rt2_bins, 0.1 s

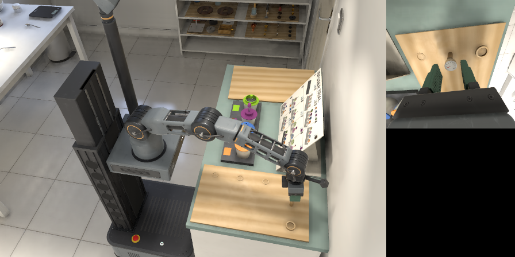R 696 -121 104, 10 0 -99, 9 -100 1, 42. Base. Camera 566 -885 1268, -21 65 -73, 97 23 -8

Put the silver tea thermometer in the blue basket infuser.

0 128 129 123 128 128 128 142 128 128 128
